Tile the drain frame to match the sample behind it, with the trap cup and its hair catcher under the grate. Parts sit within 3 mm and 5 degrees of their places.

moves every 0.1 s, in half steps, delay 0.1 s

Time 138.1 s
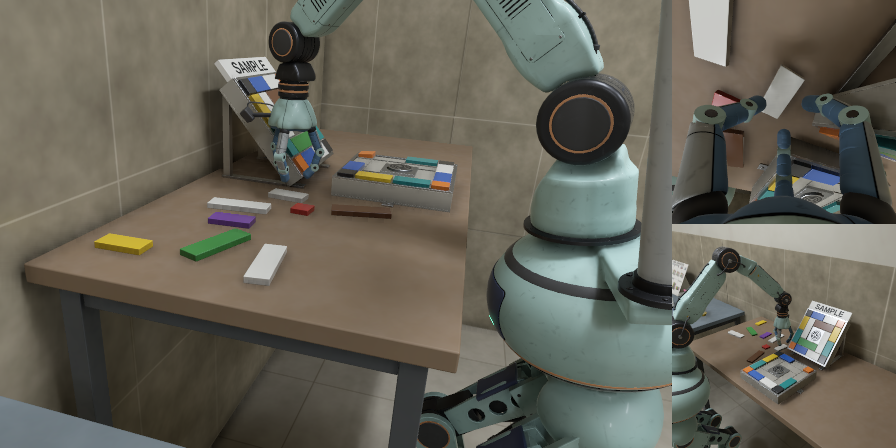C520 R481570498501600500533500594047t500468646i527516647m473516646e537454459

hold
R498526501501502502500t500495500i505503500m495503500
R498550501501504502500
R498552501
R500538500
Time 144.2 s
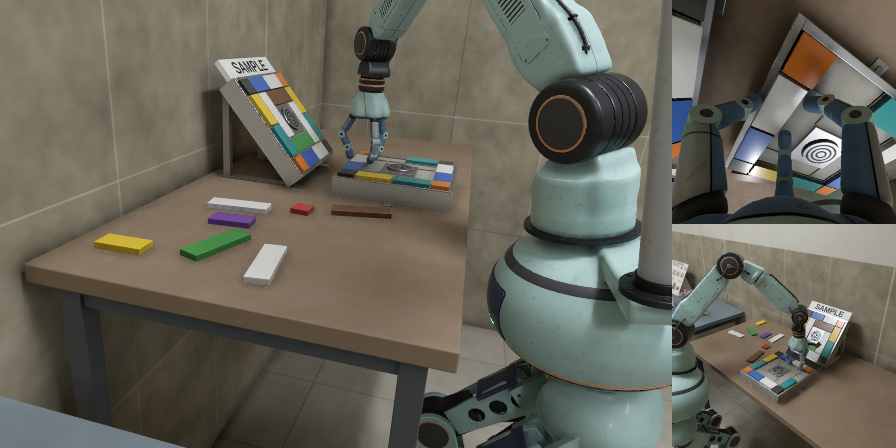C520 R522568542500600500596500474053t500463647i529518646m471517646e553455479

R500492500i503501501
R499478498m498501500
R489468483500498500500
R474466457499494498500
R456472431499488498500
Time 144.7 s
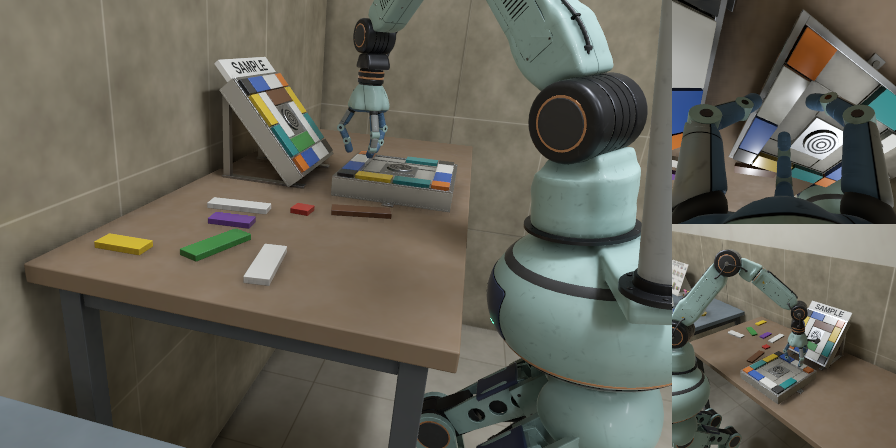C520 R520563540500600501597500475057t500463647i531518647m469518646e553453476

R442484408498482501500
R435492399498478501500
R434498397500478500500
R434500397500476500500
R432500398498474501500
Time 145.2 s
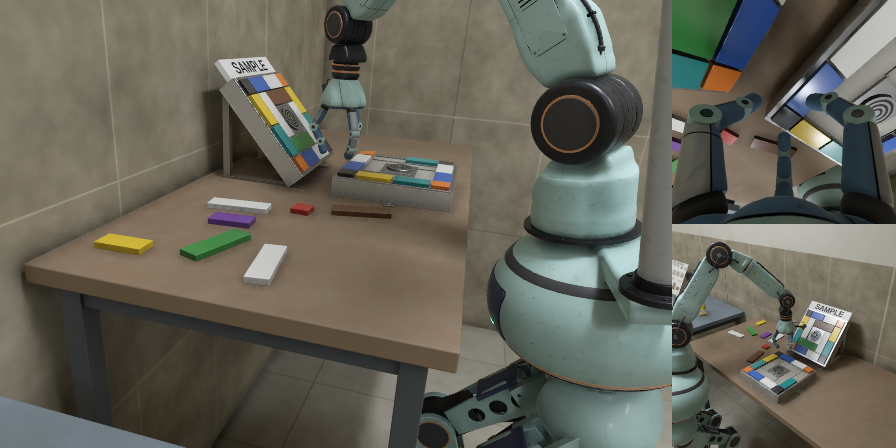C520 R504560514500600501600500493057t500463647i531518647m468519646e551447462

R430500399498474501500
R430500399498474501500
R430500401498472501500
R428500402498470501500
R426502403497470499500
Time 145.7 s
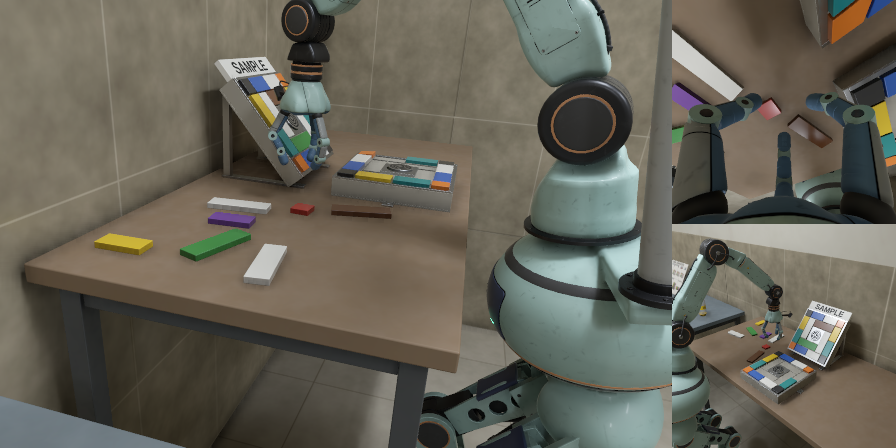C520 R485560486500600501598500519057t500463647i531518647m468519646e546446451

R422502405498472501500
R421500406498472501500
R419500407498472501500
R418500409498472501500
R417500412498472501500
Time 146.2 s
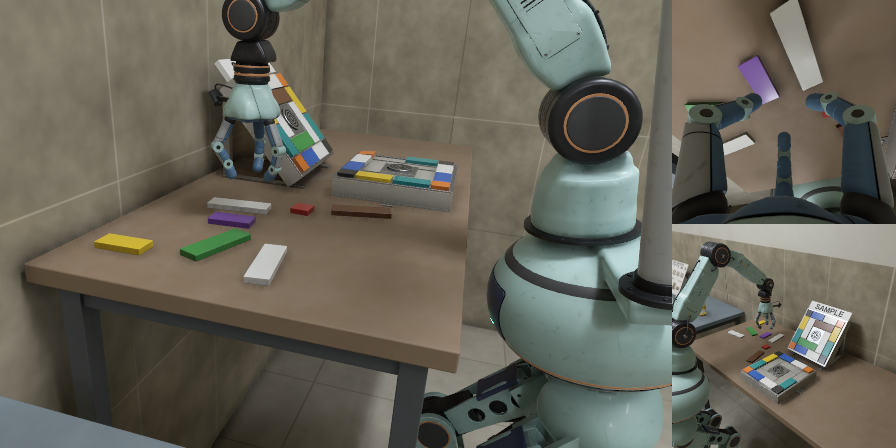C520 R464560459501600501589499545057t500463647i531518647m468519646e536450444

R414502411498474501500
R414502411498476501500
R414504411498476501500
R415508413499478503500
R423518420499482503500
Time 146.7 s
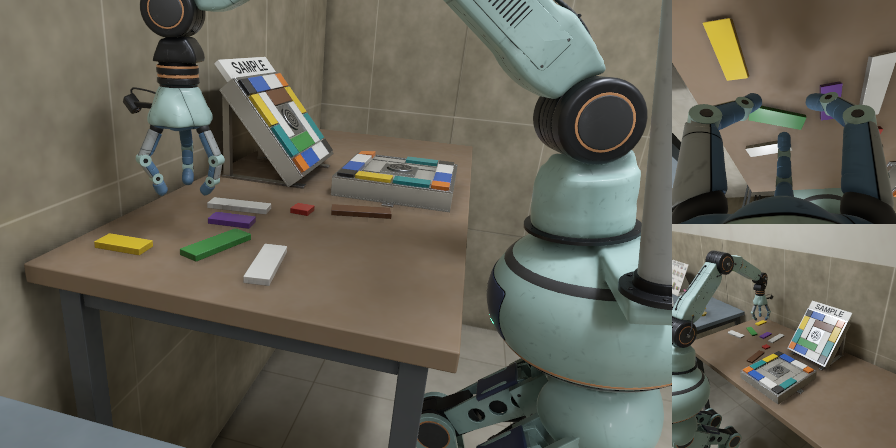C520 R441561434501600500576499565057t500463647i531518647m468519646e522462435

R438532435498484501500
R458538456498490501500
R478536480499494503500
R493526495
hold
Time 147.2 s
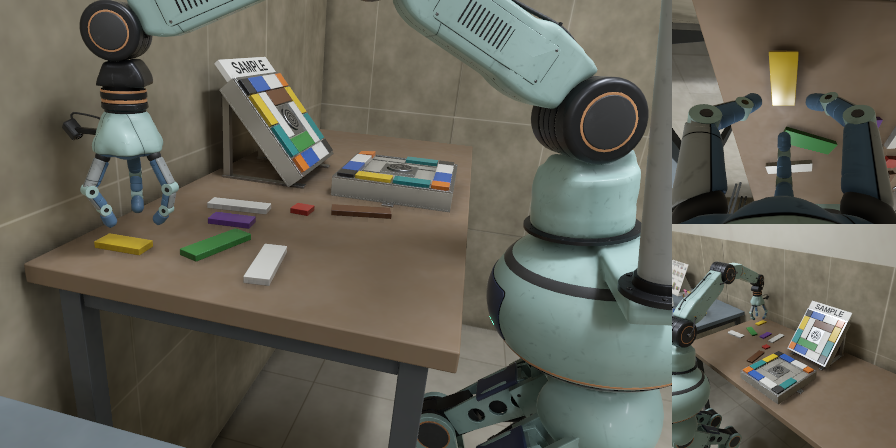C520 R428569422500600500568500573057t500463647i531518647m468519646e510478428

hold
hold
hold
R498526501500502500500i500499500
R495550503t500504499i495497499m504497499
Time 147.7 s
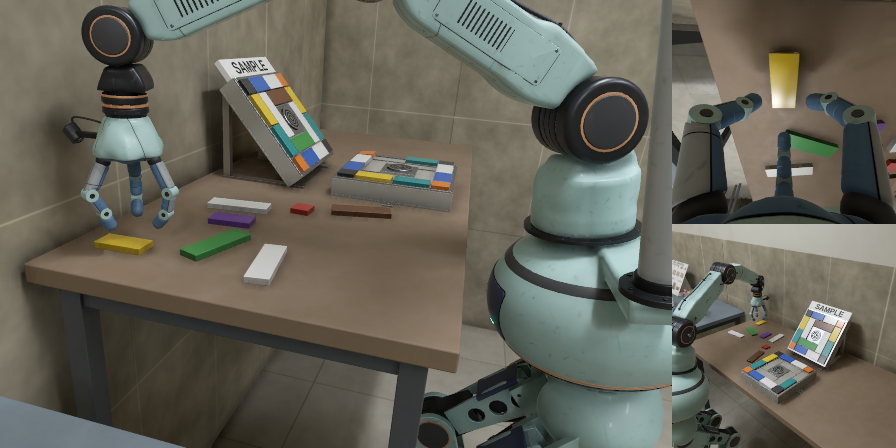C520 R428571422500600500569500572057t500463647i532518647m468519646e510479428

R495552503t500502500i499499500m501499500
R498538501t500503499i496498499m504498499
R502520499t500499501i501501501m500500501
Rt500499500i501501500
hold
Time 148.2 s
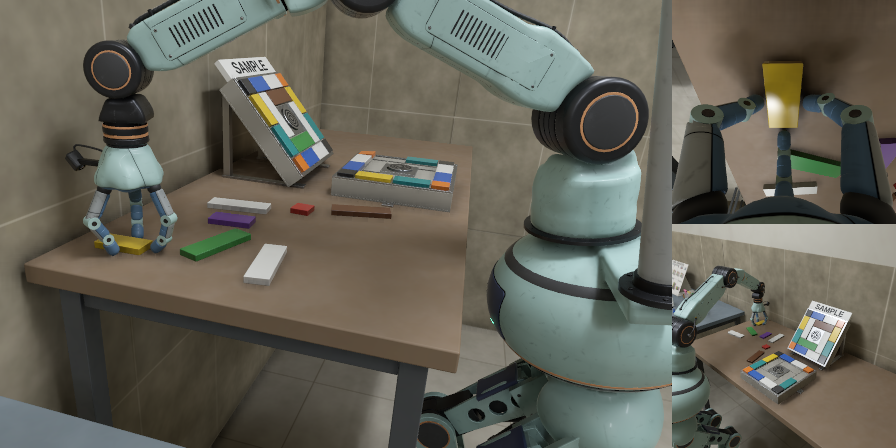C520 R428580422500600500569500572052t500466646i529516646m471517646e508483428

Rt500499500i502501500
Rt500506500i496498500m504497500
Rt500511500i490495500m510494500
Rt500512500
Rt500512500i490494500m510494500
R500504500t500501500i499498500m502499500
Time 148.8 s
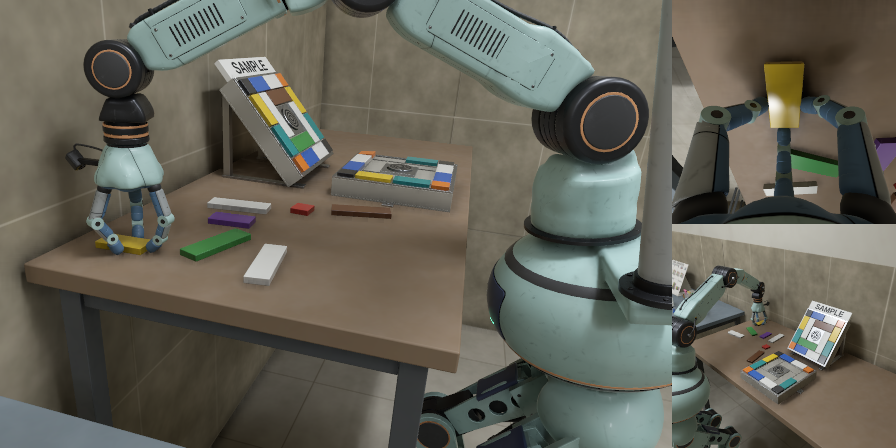C520 R428580422500600500569500572038t500473647i524515647m478513647e508483428

Rt500507497i491493496m507496496
Rt500513493i483488491m515491491
Rt500518492i479486488m519489489
R500500500
R500488500t500516493i480487490m517491492
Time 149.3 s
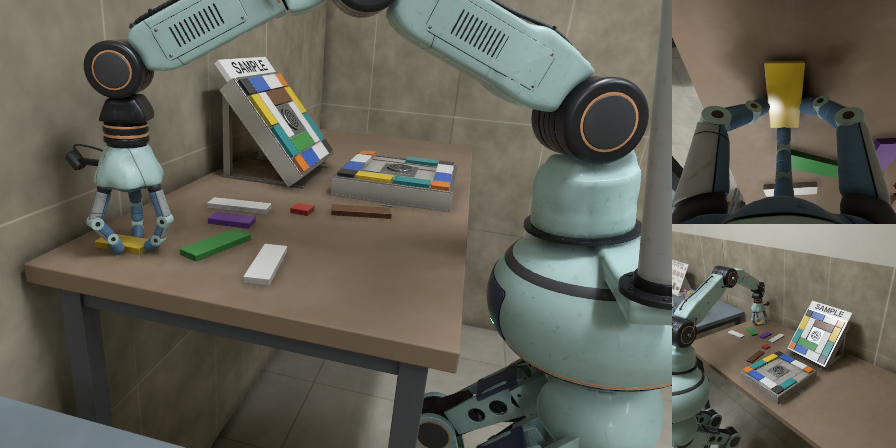C520 R428580422500600500569500572035t500474646i523515646m480511645e508483428

R503468501t500514494i484488492m514493494
R509442509t500511496i487489494m511495496
R519426520
R542428544t500512495i486488493m512494494
R567442565t500514494i484487491m514492493
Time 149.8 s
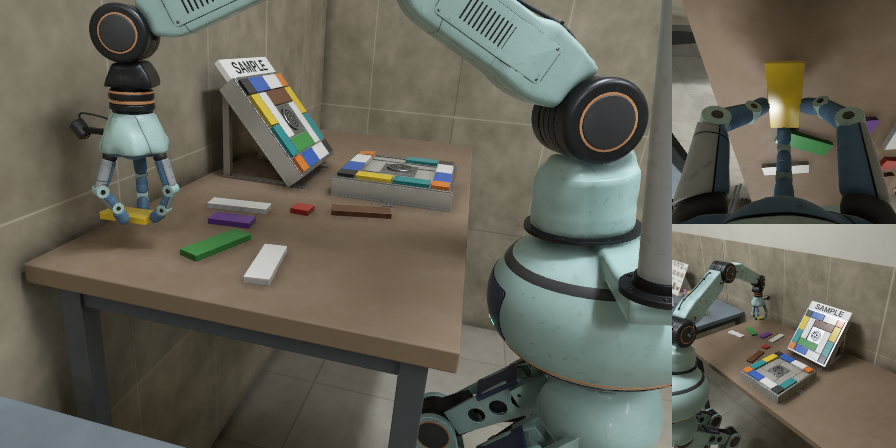C520 R431567425500600500569500572035t500474646i523515646m480512646e511476429

R581462580t500516493i481486490m516491492
R586484584t500517493m516491492
R587496586501502497500
R588498585i481485489
R588498585
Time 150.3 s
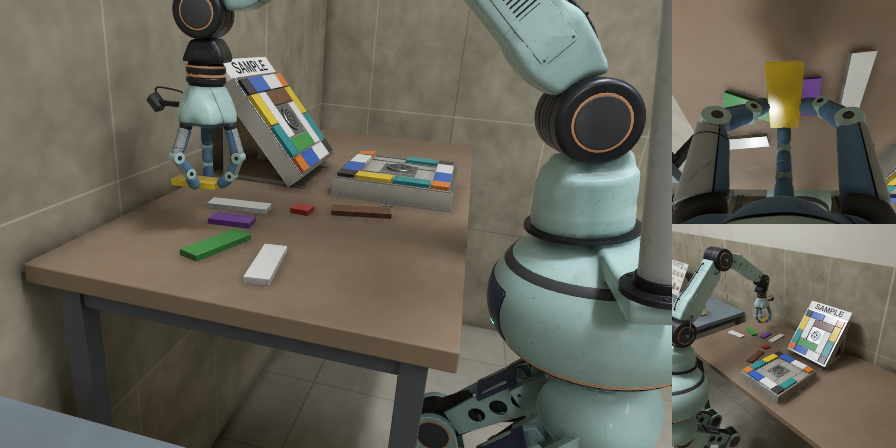C520 R453560447500600500570500572035t500474646i523514646m480511645e527457438

R589498587
R587500586
R587500586
R587500586500502500500
R586500584
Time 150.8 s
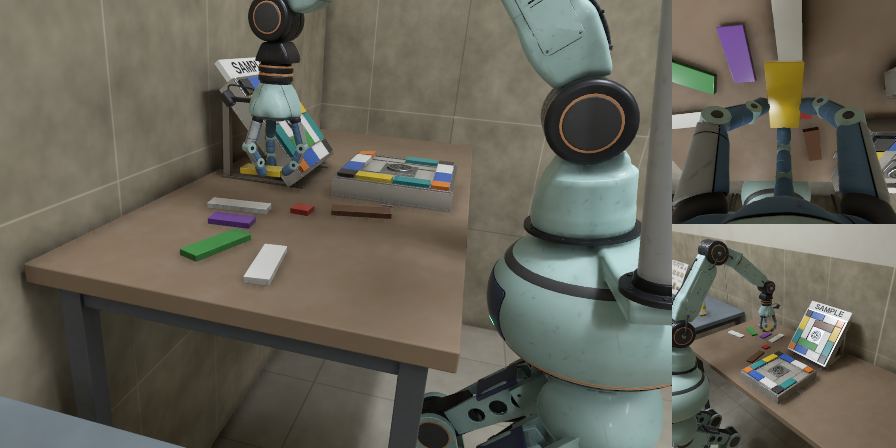C520 R479560474499600500570501571035t500474646i523514646m480511645e544446447

R587498586
R585498587
R585500587
R586500589
R584500590
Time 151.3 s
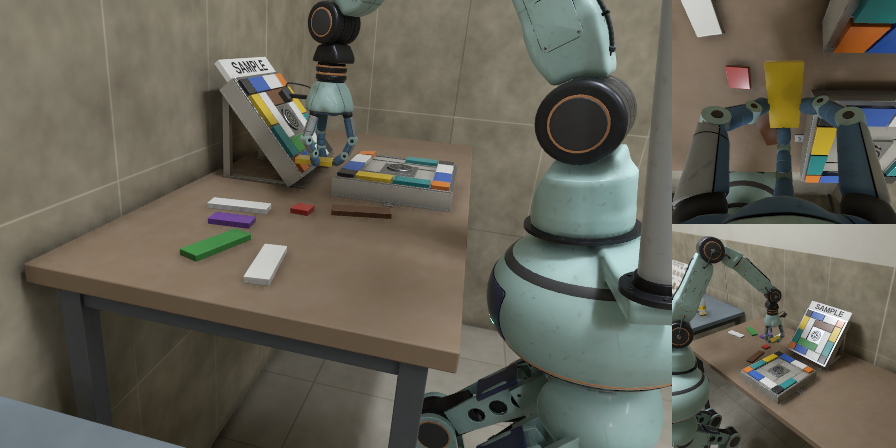C520 R500560495499600499570501571035t500474646i523514646m480511645e552443452

R582500591501502497500
R580500592
R577500593
R574500597i482484489m516492493
R573500600
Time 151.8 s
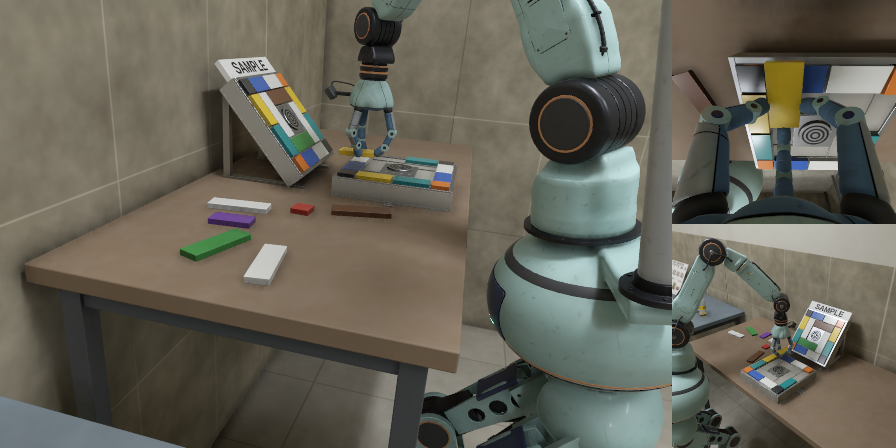C520 R522560521500600499571501570035t500474646i523514646m480511645e557443461

R570502601
R564504600
R555506591
R545510576
R531516552
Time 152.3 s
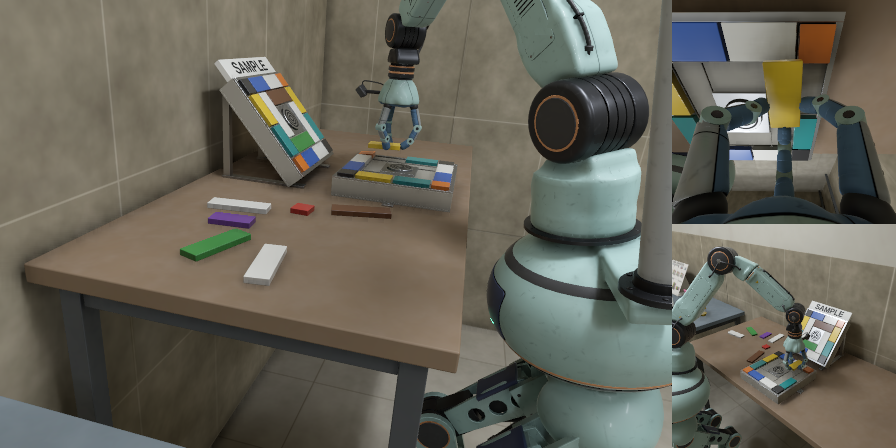C520 R540561547500600499571500570035t500474646i524513646m481512645e561450476

R517518529i480485489m514491493
R505512511
R501504502
hold
hold
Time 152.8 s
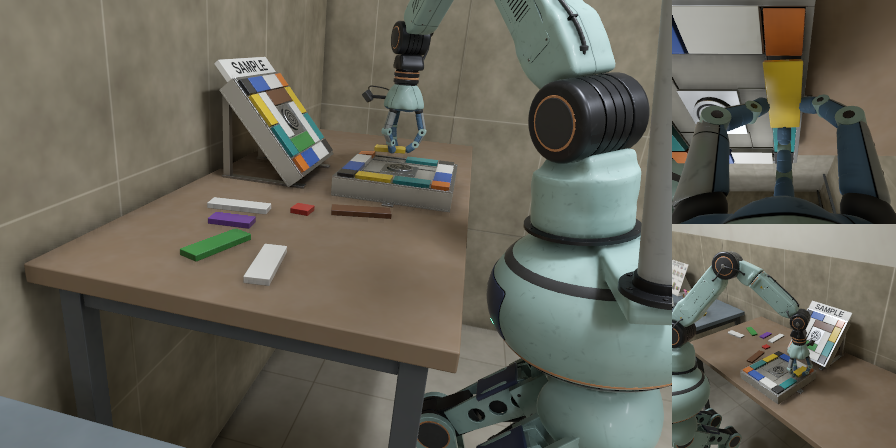C520 R543564552500600500571500570035t500474646i524513646m481511645e561453482

hold
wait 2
R498502501497502490500t501517493m513491494
R498506501495504482500
R498514501497502486500
R500518500
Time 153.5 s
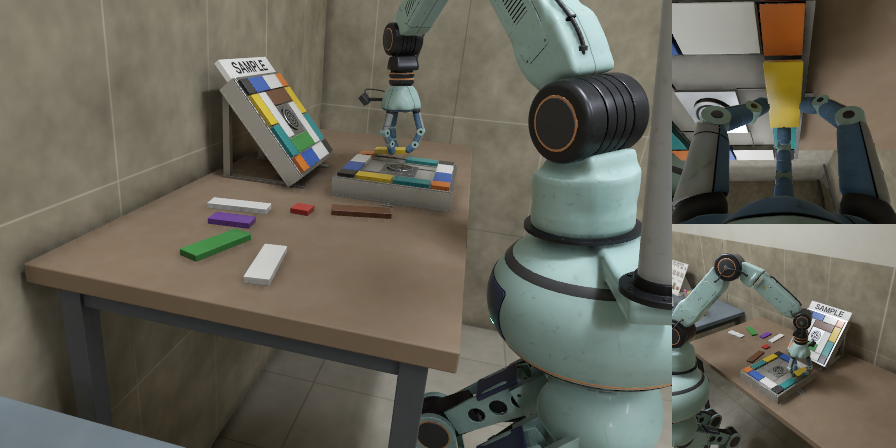C520 R543566552509600498572495569035t500474646i524514646m481511646e559456484

R500514500499500498500
hold
hold
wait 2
Rt500509496i489492495m507496497
Rt500501500i499500500m501500500
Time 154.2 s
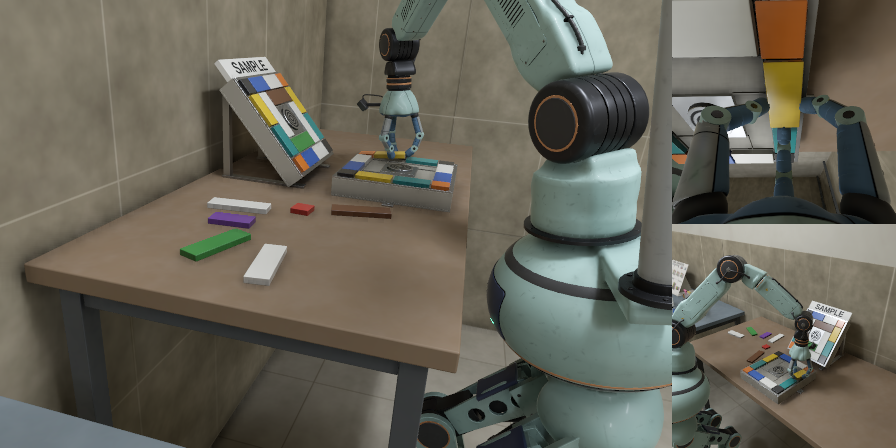C520 R543567552510599497572495569036t500473646i524514646m480511646e558457485

Rt500498500i502501500m498501500
Rt500496500i504502500m497502500
Rm497502500
Rm496502500
Ri500499500m496502500
Ri499500500m496502500
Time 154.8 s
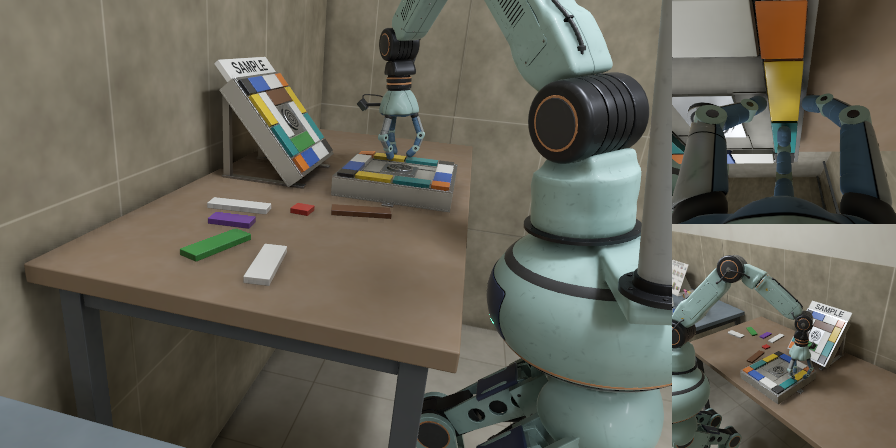C520 R543567552510599497572495569044t500469646i528516646m477514646e558457485

R501492497501500506500i499500500
R501476497504500516500m498501501
R492468479505496518500
R476470449503488510500
R460478422501478502500
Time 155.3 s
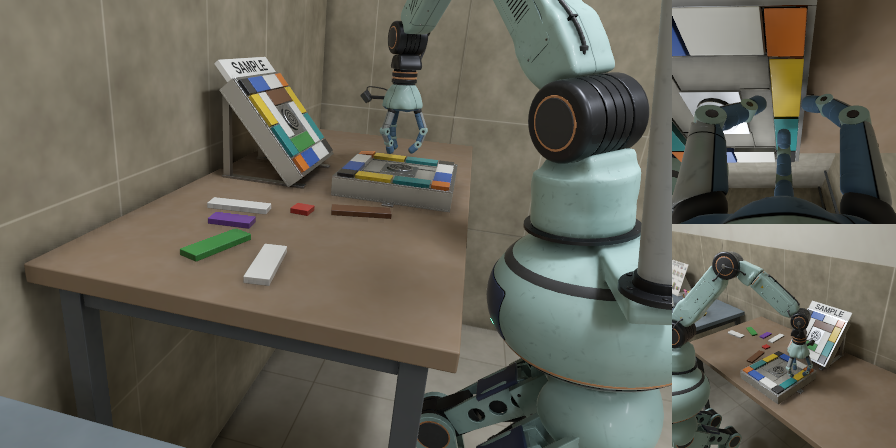C520 R542563551501600500571499570047t500469646i527516646m473516647e561452481

R452488401500470500500
R446496389498462501500
R445498387498460501500
R444500385498456501500
R445500387497454499500
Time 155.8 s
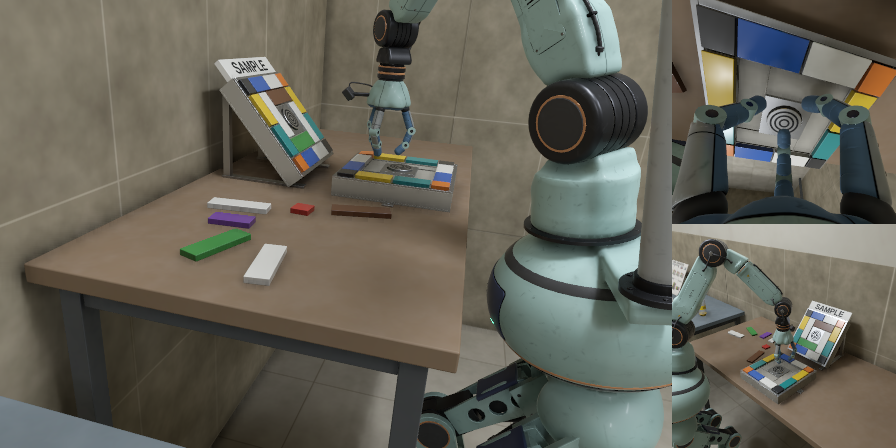C520 R528560521500600501544499590047t500469646i527516646m473516647e559442459

R443500388497452499500
R443500388498450501500
R442500386498448501500
R445500387498448501500
R443500388498450501500
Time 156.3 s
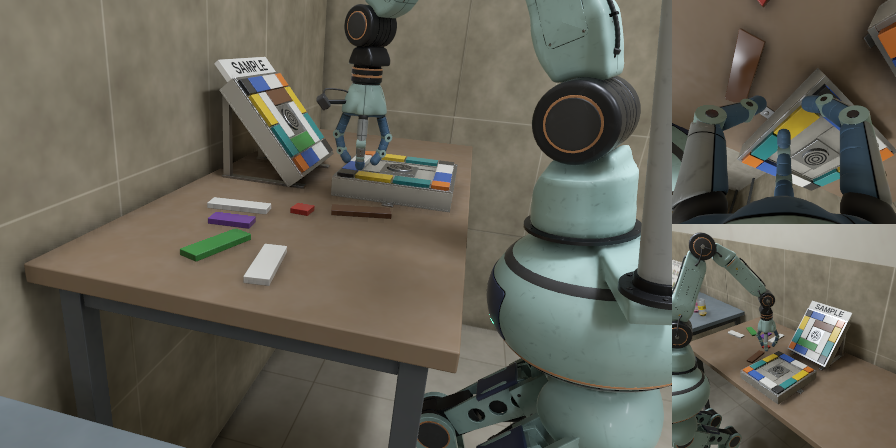C520 R514560493500600501504499600047t500469646i527516646m473516647e560438448

R443500388498450501500
R443500388496448500500
R442500386496450500500
R442500386498452501500
R443500388498454501500
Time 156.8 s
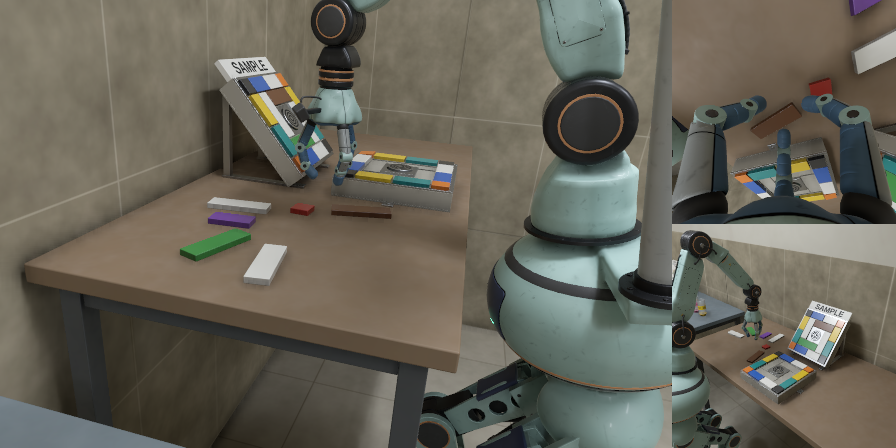C520 R499560461500600501457500590047t500469646i527516646m473516647e558438440

R442504386498456501500
R441508389498460501500
R447518397497466499500
R456530414497474499500
R468538442496482502500
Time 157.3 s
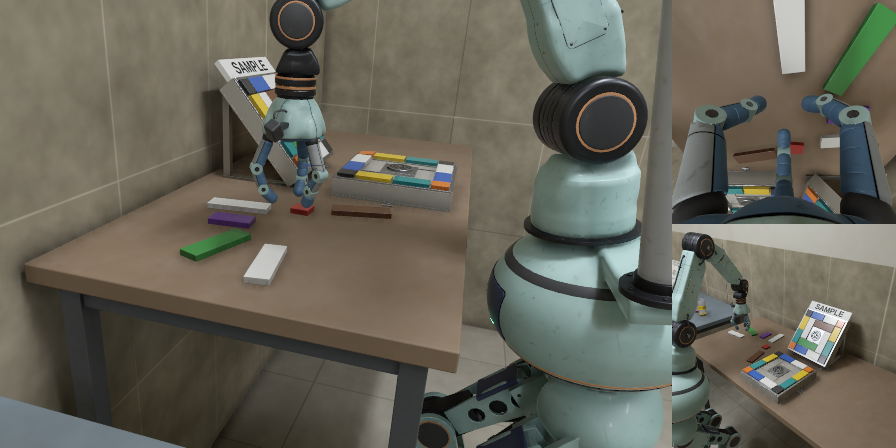C520 R484562431501600501426500567047t500469646i527516646m473516647e549441433

R483538471496490502500
R495528491498496501500
hold
hold
hold
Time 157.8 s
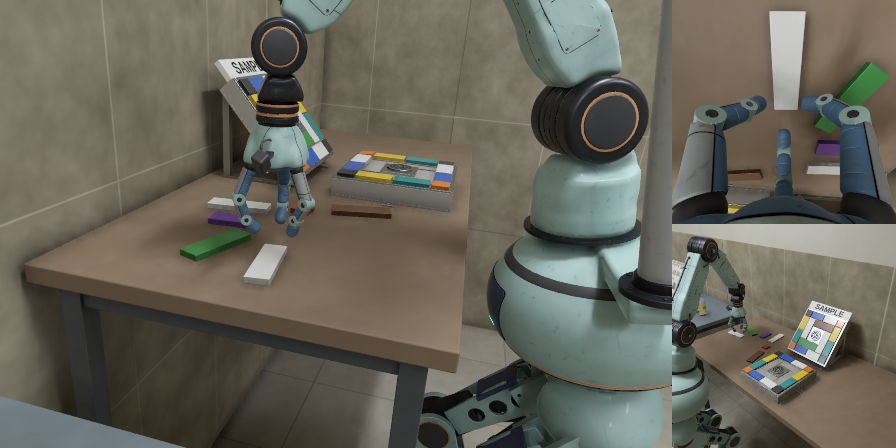C520 R480570423500600500420500560047t500469646i527516646m473516647e541445431

R496526500t500496500i503502500m497502500
R493550499500502500500
R495550498
R500538500
R503522501i501500500
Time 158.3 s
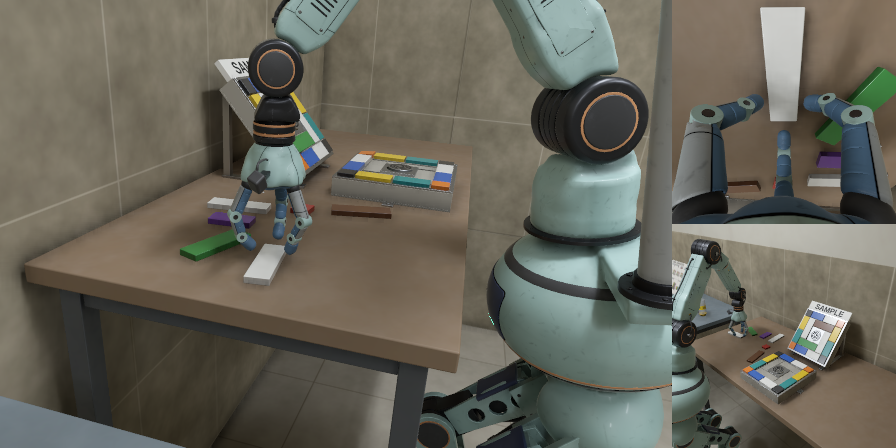C520 R479578423500600500421500561054t500465646i530518646m470518647e535450430

hold
hold
Rt500511500i490494500m510494500
hold
Rt500512500i490494500m511494500
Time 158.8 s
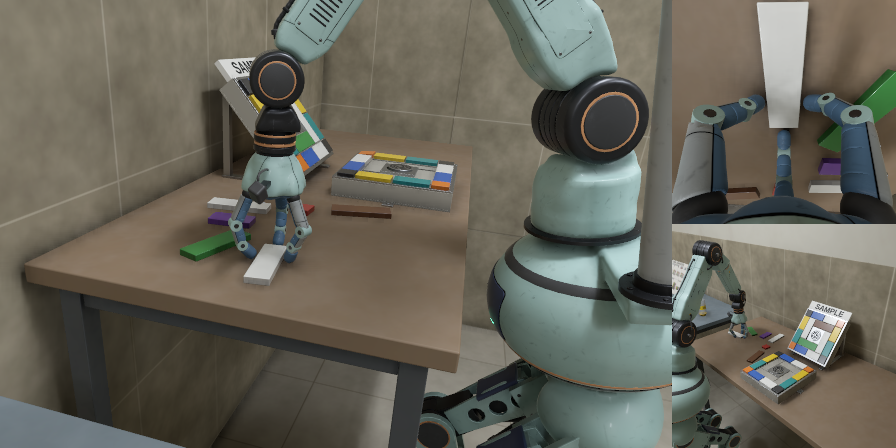C520 R479580423500600500421500561041t500472647i525515647m475514647e534450430

Rt500499500i501500500m511494500
Rt500507497i492494497m506496497
Rt500513494i483489492m514492492
Rt500520491i476485487m517490489
Rt500518492
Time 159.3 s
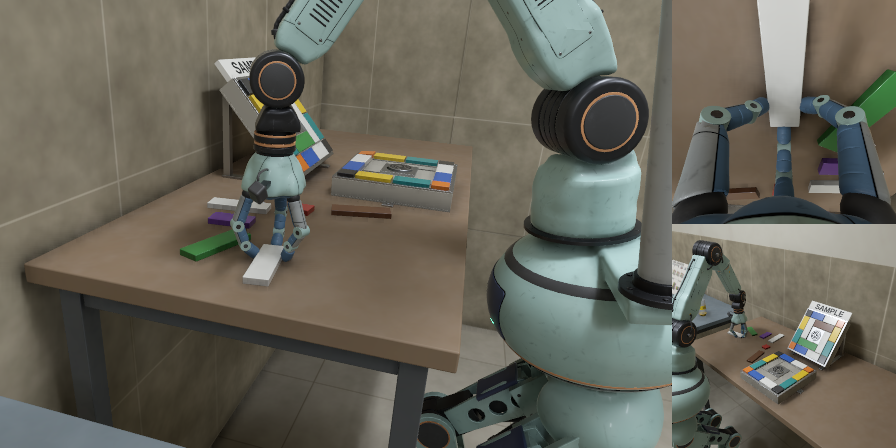C520 R479580423500600500421500561034t500474646i523514646m481511645e534450430

R500494500i478485489
R500478500t500512496i486489494m509495496
R503456505500494500500i486488493
R507436514500486500500
R516428537500476500500i485487493
